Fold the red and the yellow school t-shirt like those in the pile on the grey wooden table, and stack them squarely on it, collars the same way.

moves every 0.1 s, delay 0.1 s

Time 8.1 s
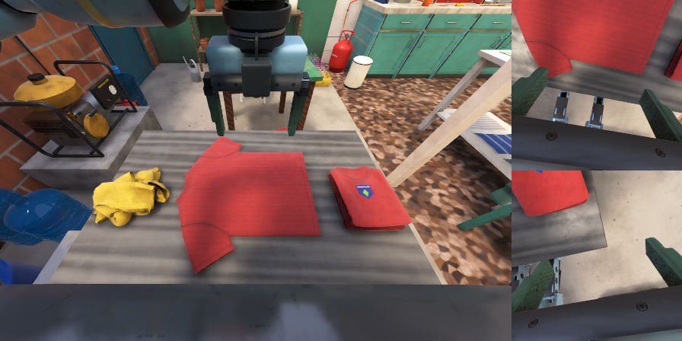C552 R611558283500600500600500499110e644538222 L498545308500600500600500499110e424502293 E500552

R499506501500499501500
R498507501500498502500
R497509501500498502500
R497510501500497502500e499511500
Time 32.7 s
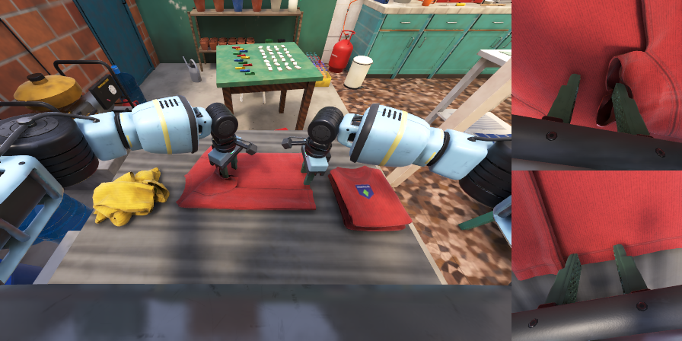C552 R541615339499600500500500600040e599550290 L477618344500600499447499415040e418545299 E500552

R500484521 L509481514
R499482520 L507478511
R500483518 L505477509e507487501
R500486513 L504481506e505488501
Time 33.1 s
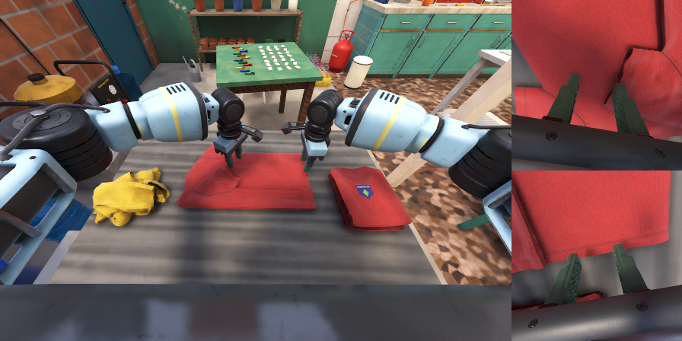C552 R541608347499600499500501600040e595547293 L480610349500600500447499415040e423541300 E500552

R500489509 L502487504e503492500
R500495504 L501494501
R500498502501500499500
hold
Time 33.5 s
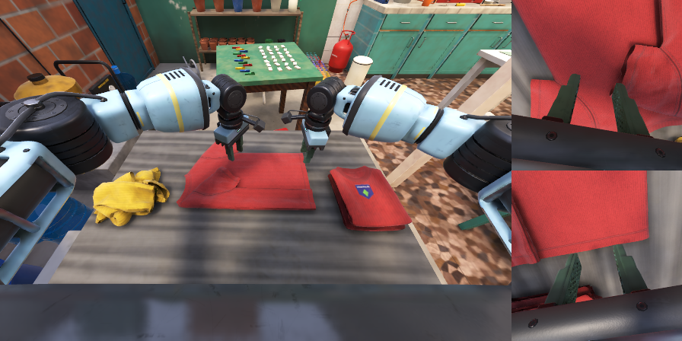C552 R541605350499600500500500600040e593545294 L481605351500600500447500415040e424540301 E500552

R500500500500500500500
B501500500
B510500500
B524500500
